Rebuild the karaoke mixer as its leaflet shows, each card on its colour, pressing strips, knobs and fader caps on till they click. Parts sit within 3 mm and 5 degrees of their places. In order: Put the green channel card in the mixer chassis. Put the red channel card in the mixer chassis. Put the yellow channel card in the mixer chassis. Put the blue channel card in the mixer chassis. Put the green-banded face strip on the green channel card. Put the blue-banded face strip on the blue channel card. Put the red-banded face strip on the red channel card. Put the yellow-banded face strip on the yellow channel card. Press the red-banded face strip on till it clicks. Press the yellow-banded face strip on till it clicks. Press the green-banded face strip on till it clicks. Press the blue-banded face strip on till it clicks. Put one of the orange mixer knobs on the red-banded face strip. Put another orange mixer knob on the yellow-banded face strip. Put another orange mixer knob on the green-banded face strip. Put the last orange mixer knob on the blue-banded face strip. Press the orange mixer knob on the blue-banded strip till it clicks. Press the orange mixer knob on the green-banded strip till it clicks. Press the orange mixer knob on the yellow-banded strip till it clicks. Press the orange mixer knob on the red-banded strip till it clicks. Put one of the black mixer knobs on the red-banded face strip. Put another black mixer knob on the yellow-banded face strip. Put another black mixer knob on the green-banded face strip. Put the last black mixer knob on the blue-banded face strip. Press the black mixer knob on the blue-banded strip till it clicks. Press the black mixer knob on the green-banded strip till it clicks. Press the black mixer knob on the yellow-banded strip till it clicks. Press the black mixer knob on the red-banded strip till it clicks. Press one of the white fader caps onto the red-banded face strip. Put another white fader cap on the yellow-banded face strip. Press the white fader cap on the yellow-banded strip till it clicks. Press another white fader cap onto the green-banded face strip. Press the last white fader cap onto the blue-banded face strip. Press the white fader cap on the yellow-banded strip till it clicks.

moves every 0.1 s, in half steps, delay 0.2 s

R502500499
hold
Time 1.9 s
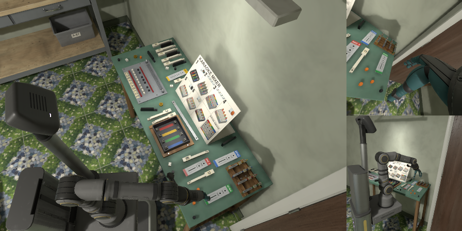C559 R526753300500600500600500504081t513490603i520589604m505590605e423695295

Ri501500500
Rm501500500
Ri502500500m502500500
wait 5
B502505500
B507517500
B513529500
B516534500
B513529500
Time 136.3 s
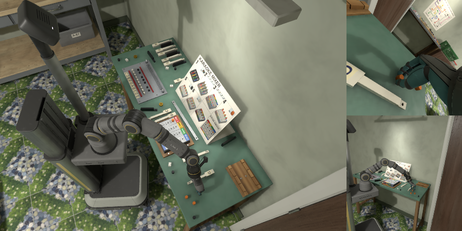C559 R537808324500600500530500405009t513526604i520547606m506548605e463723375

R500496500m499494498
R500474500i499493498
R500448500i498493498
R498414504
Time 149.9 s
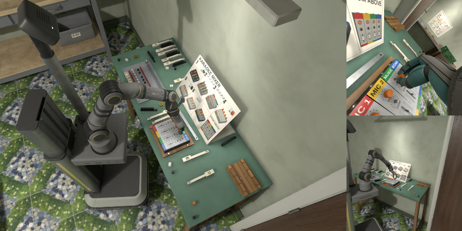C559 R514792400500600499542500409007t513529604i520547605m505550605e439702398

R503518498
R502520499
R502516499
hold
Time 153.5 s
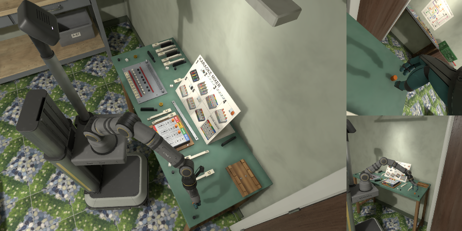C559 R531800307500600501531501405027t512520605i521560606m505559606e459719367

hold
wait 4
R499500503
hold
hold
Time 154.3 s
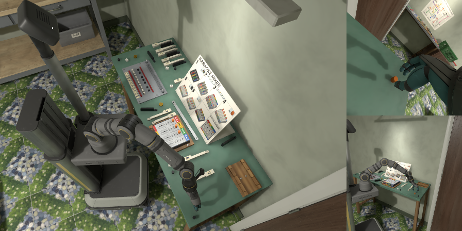C559 R531801307500600500531500405027t512520605i521560606m505559606e459720367

hold
R500498500
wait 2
R500514500
R501528502
R501538502
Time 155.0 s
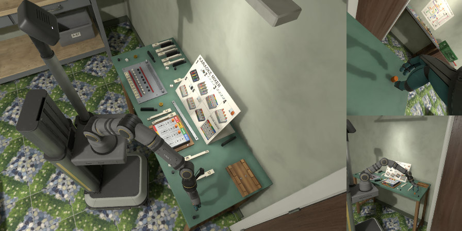C559 R531801307500600500531500405027t512520605i521560606m505559606e459720367

R501538502
R500526500497502499500
R500514500
hold
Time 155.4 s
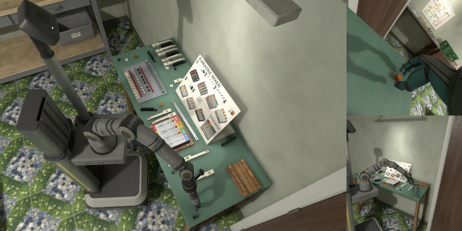C559 R531806307500600500531500405027t512520605i521560606m505559606e461722367

R500502500500500500500
hold
hold
Rt500504500i499496500m500496500
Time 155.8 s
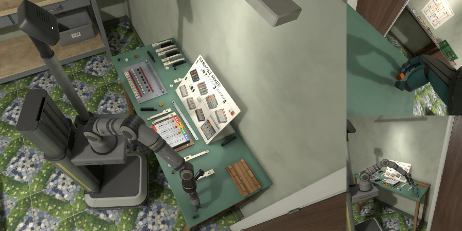C559 R531808307500600499530499405027t512520605i521560606m505559606e462723368

Rt500506500i499494500m500494500
Ri500494500
Rt500505500i500494500m500494500
Rt500505500i500494500m500494500
Rt500505500i500494500m500494500
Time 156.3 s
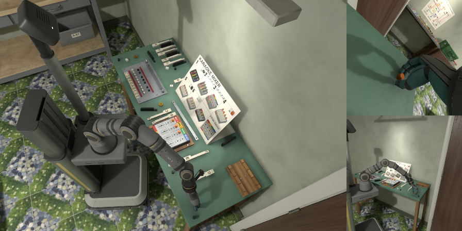C559 R531808307500600500530500405017t513525605i520554606m505554606e462723368

Rt500505500i500493500m500494500
Rt500504499i500497499m500498499
Rt501509497i499496498m500496497
Rt502515494i498494497m500495496
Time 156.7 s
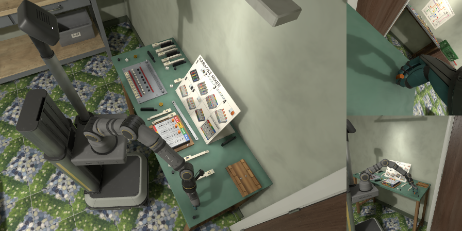C559 R531807307500600500530500405010t512527605i521549606m505549607e462723368

R500496500m499494496
R500472500t501515495i498492497m499493497e489488493
R500444500
R500410507t501513496
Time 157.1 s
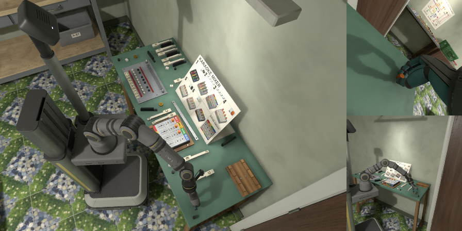C559 R531807307500600500530500405008t513529604i520549606m505549605e461722368

R497392521500498500500
R490408559
R483440596500496500500
R479472627501494502500
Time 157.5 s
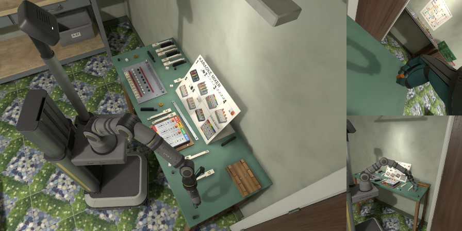C559 R531794309500600499530499405007t513529604i520549606m505548605e456715369

R477488640501494502500
R477496643501494502500
R476498645500494500500
R476500645500494500500
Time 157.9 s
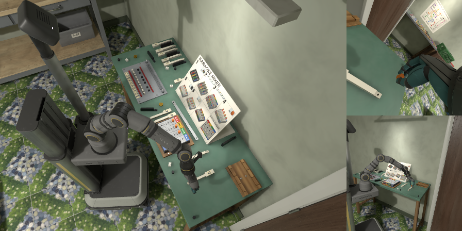C559 R527789331500600500534499406007t513529604i520549606m505548605e449708379

R474500646501494502500t500514495
R476500645501494502500
R475500644501494502500
R475500644501494502500
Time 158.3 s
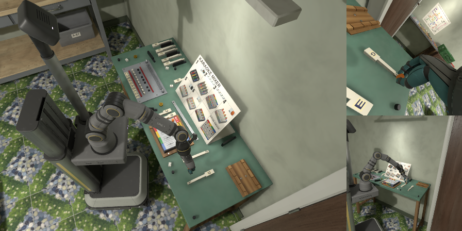C559 R524789354500600499537499407007t513529604i520549606m505548605e444704387

R475500644500494500500
R476502641500492500500
R477504633
R483512603501494502500e500502519
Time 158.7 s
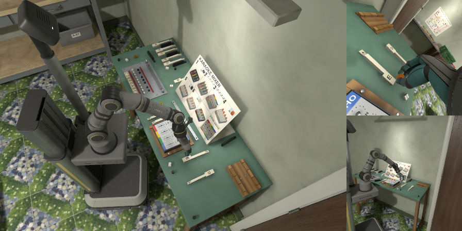C559 R520789377501600499540499408007t513529604i520549606m505548605e440702393

R490518570
R495516536
R498510515
hold
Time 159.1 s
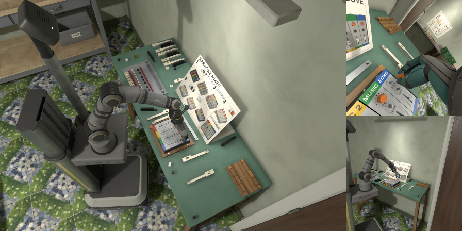C559 R518790390500600499542499409007t513529604i520549606m505548605e440703396

hold
hold
Rt499514495i499492497
hold
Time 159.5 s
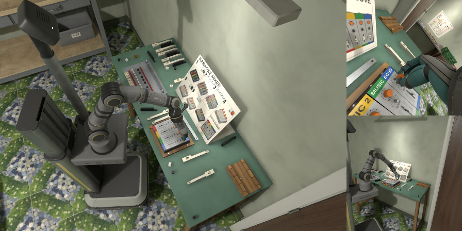C559 R518791391500600499542500409007t513529604i520549606m505548605e441703396

R501500497
hold
hold
R502506496
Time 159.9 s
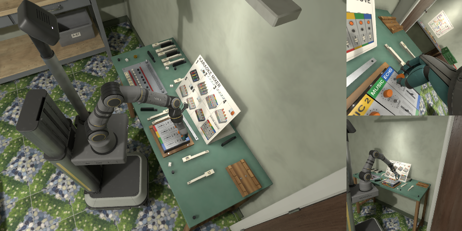C559 R518791391500600500542500409007t512529604i521548605m505549605e441703396

R502512496502500499500
R502518496
R502520499
R502516499
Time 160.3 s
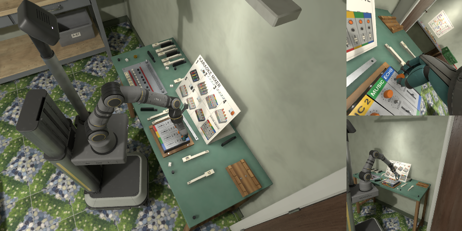C559 R518793391500600500542500409007t511529604i521548605m505549605e441703396

hold
Rt502513495
hold
hold
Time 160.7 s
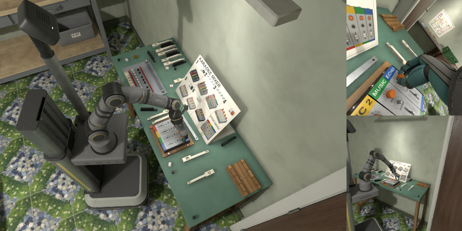C559 R518795391500600500542500409007t512529604i521548605m505549605e442704396

R500500500t500507498i499496499m500497499
R500502500t499500500i500499500m500500501
Rt499499500i500501500m500501500
R501504497t500499500i500502500m500502500
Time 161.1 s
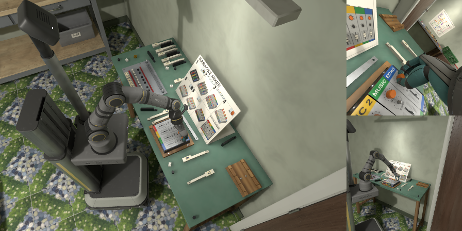C559 R518795391500600500542500409009t512528604i521549606m505550606e442704396

Rt500498500i500502500m500502499
R501500497t500498500i500503500m500503500
R499486498t501492500i500509499m500509499
R500472500t501493500i499508500
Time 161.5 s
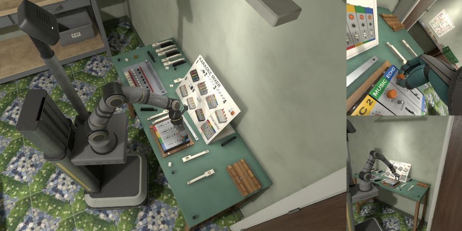C559 R518796391500600500542500409013t511526604i521551606m505552606e442704396

R501462497497500499500t501495500m500506500
R501460494493500497500
R503470486483500492500
R506482480475500487500
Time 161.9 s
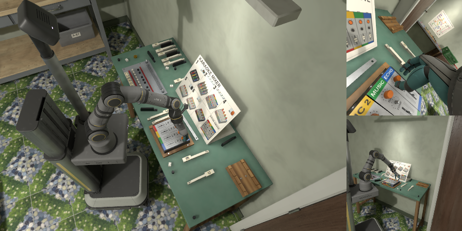C559 R518791390501600499542499409027t512520604i520559606m505560605e440703396

R507494477470500486500m501500500
R506500480473500487500
R505502485479500490500
hold
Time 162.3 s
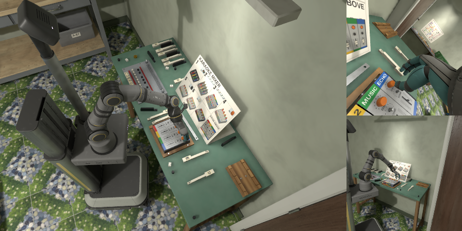C559 R520789387508598484542482411027t512519604i520559606m506560606e440703398

hold
hold
hold
R500508500
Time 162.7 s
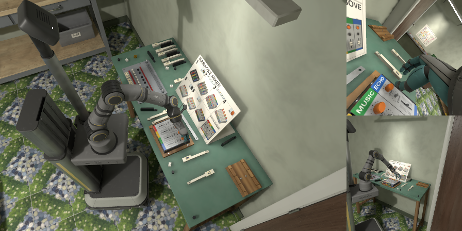C559 R520789386510597480541478412027t512519604i520559606m506560606e441703399

R500518500501500502500
R498524501
R498522501
R497520502
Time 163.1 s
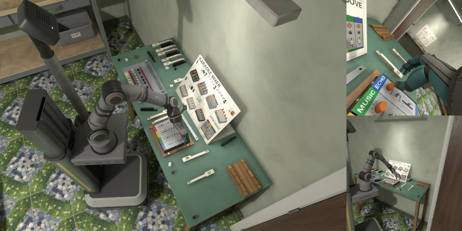C559 R520791386509598480541478412027t512519604i520559606m506560606e442704399

R497518502
R498518501
Rt500496502
Rt500494502
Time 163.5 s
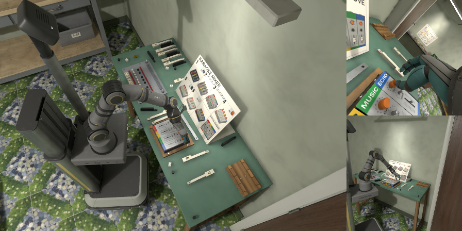C559 R519792387510598481541479412023t513524603i520559606m506560606e442704400

Rt500493502
Rt500491502
Rt500490502
R502512496t500489502
R501498497t500488502
R498484501t500487502
R490478521
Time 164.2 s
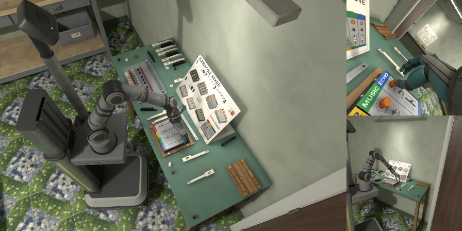C559 R519792387510598481541479411024t513523604i520559606m506560606e442704400

R480480543t500491501
R477492550t500502500
R478508544t500506499
R485518528t500507499
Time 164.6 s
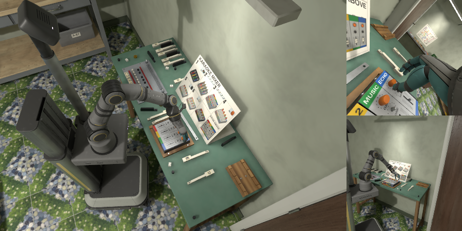C559 R517790392509598481541478412035t513512606i520559606m506560606e440703400

R492522517t500505499
R495520508
R496520505
hold
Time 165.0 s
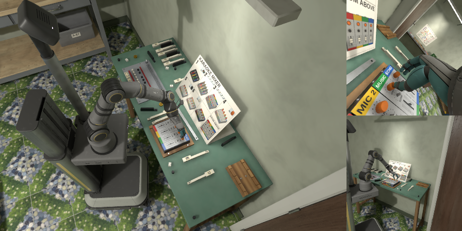C559 R515792396510598480541478412027t513520604i520559606m506560606e440704402

hold
R501514497t499495501
Rt499493502
Rt499492502
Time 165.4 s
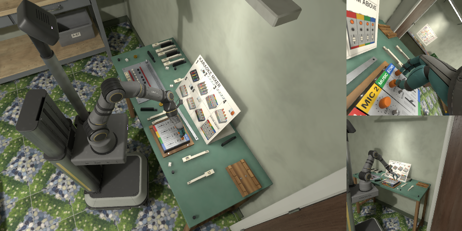C559 R515792397510598481541479411022t513524603i520559606m506560606e440704402

Rt499491502
R502510496t499489502
R502498496t499488502
R500482500t499488502
R490478521t499488502
R480480543t499491501
R477492550t500502500
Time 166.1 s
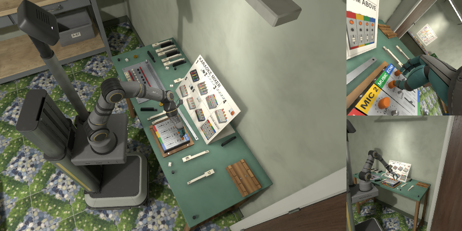C559 R514791397509598481541479412032t512515605i520559606m506560606e440704402

R480508543t501506499
R485518528t501507499
R492522517
R494520509
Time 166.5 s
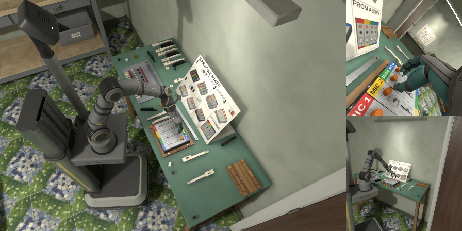C559 R511791404509598480541478412030t513517605i520559606m506560606e439704404

R496520505t500501500
hold
R500518500t499496501
Rt499494501
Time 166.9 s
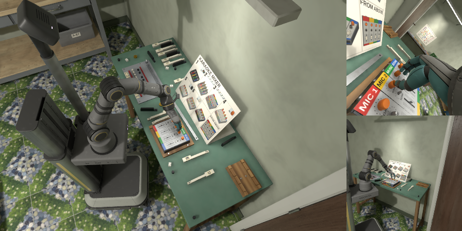C559 R510792406510598481541479412023t513524604i520559606m506560606e439704405

Rt499493501
Rt499491502
Rt499490502
R501510494t499489502
R501496494t499488502
R500482500t499487502
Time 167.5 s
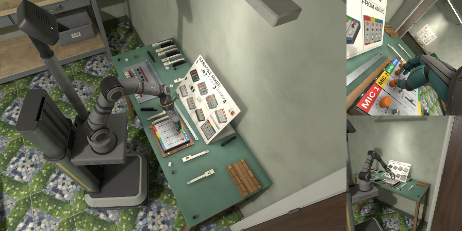C559 R510792406510598481541479411023t513524603i520559606m506560606e439704405

R491478520t499488502
R480480543t499492501
R477492550t500503500
R480508543t500507499
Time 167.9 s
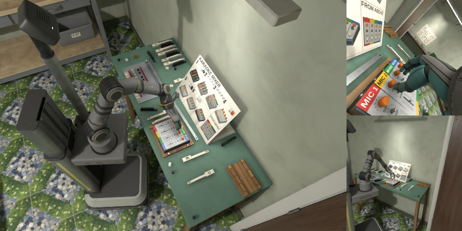C559 R508790410509598481541478412035t512512606i520559606m506560606e438704405

R485518528
R492522517
R495520508
R498520504
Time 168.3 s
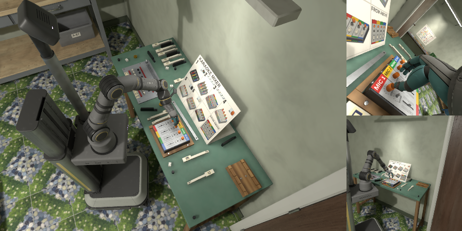C559 R506792414509598480541478412028t512519604i520559606m506560606e438705407

R498518501
Rt501496501
hold
Rt500493502
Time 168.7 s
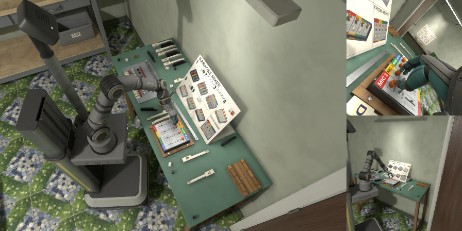C559 R506793416510598481541479411022t513525603i520559606m506560606e439705408

Rt500491502
hold
R503510493t500489503
R504488491t500488503
R506468480498502501500t500487503
R512458445501502502500t500489501
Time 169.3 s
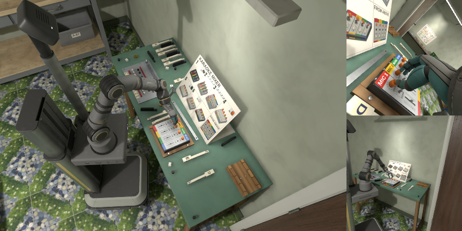C559 R506792415510598481541479411025t513522605i520559606m506560606e438705408

R519456407503504501500t500497500
R526470377506504501500t500505499
R529486363507504503500t500507499
R531500358507504503500
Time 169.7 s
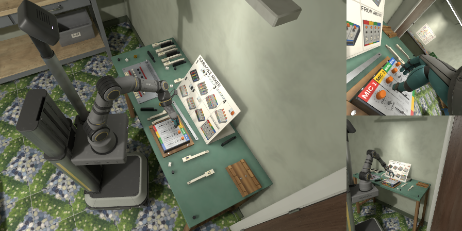C559 R509786402508598482540481410032t513515606i520559606m506560606e435702402

R528506354507504503500
R528510354507504503500
R528510354507504503500
R530510356506504501500
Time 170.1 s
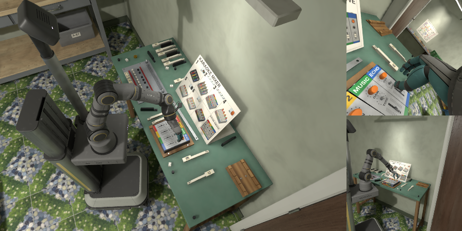C559 R513787379506599486538485409028t513519605i520559606m506560606e434700395

R531510355506504501500
R531510355506504501500
R530510353506504501500
R528512354507504503500
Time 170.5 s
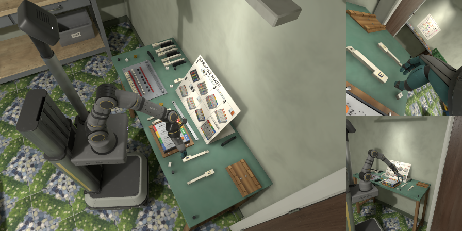C559 R517788360505599489536488408028t513519605i520559606m506560606e438701390

R530510356507504503500
R530510356506504501500
R530510356506504501500
R530510356506504501500
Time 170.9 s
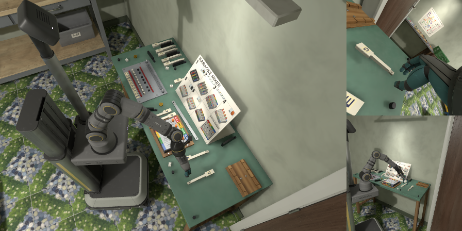C559 R522790334502600493534493406028t513519605i520559606m506560606e445704384

R530512356506504501500
R530514356506504501500
R530516356507504500500
R528524361506504501500
